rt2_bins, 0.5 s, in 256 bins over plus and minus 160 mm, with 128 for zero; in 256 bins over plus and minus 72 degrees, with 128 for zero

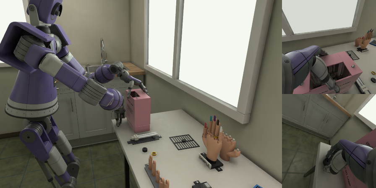R 383 53 15, 0 0 -100, 22 97 0, 28, tips 15 23 124, 24 67 125, 6 65 125, -10 42 57. L 507 24 208, 8 -49 -87, -99 -16 0, 96, tips 15 14 122, 21 -110 123, 4 -102 125, -12 -102 122. Base. Camera 336 -1073 607, 16 93 -33, 99 -17 0

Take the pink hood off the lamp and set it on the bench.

0 129 126 165 134 122 115 159 128 129 128 128 129 128 128 130 128 128 127 133 128 128 128 128 128 128 33 129 97 131 127 147 132 128 136 128 128 132 129 128 128 128
